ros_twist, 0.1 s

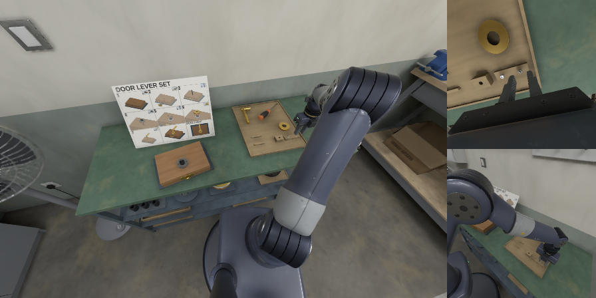R 550 -208 857, 0 0 -100, 27 -96 0, 26. Camera 13 157 1443, 57 3 -82, 6 -100 0

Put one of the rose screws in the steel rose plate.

twist: {linear: {x: 0.002, y: -0.004, z: -0.003}, angular: {x: 0.00, y: 0.00, z: 0.00}}
gripper: {position: 0.026}
